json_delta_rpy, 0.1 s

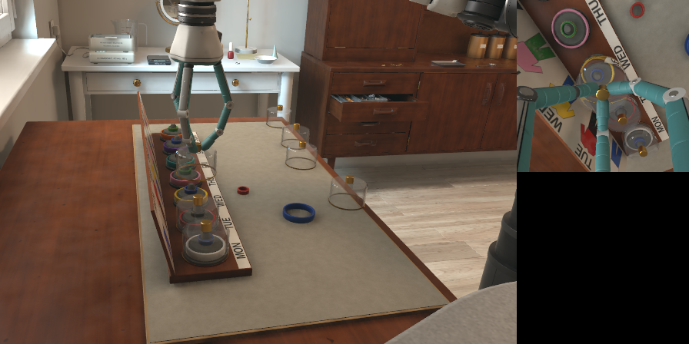R 665 -295 135, 0 0 -100, -20 98 0, 10, tips 0 -12 199, 10 6 199, -10 6 199. Base. Camera 1024 429 438, -52 -76 -40, -84 54 6

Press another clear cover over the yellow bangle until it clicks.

{"arm": {"grip": 0.00}}
